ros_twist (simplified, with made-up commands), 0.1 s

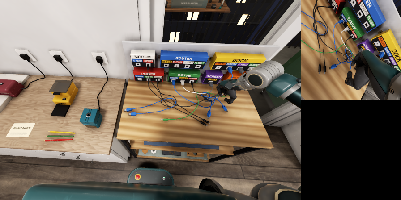R 469 -343 158, -23 -17 -96, 93 26 -27, 11, tips 18 28 106, 17 66 108, 6 43 74, -10 40 66, -22 39 59. Base. Head 3 57. Camera 122 -2 665, 54 3 -84, 5 -100 0

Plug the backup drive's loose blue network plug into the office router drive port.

twist: {linear: {x: -0.021, y: 0.021, z: -0.045}, angular: {x: -0.27, y: 0.05, z: 0.64}}
gripper: {position: 0.011}
thumb: {thumb_x: 0.000, thumb_y: 0.000, thumb_z: 0.000}
index: {index_x: 0.000, index_y: 0.000, index_z: 0.000}
middle: {middle_x: 0.000, middle_y: 0.000, middle_z: 0.000}
ring: {ring_x: 0.000, ring_y: 0.000, ring_z: 0.000}
little: {little_x: 0.000, little_y: 0.000, little_z: 0.000}
cmd_vel: {linear: {x: 0.000, y: 0.000}, angular: {z: 0.00}}
head: {pan: 0.00, tilt: 0.00}
